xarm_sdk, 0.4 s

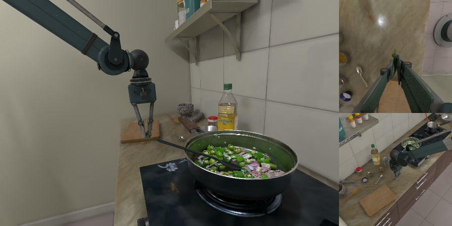R 882 387 99, 0 0 -100, -99 -16 0, 12. Camera 971 -313 345, 3 97 -24, 100 -5 -8
arm.set_servo_cartesian([882.0, 387.0, 98.5, 180.0, 0.0, -80.6])
arm.set_gripper_position(62)

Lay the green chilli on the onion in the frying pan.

arm.set_servo_cartesian([888.4, 378.1, 117.9, 180.0, 0.0, -80.7])
arm.set_gripper_position(51)
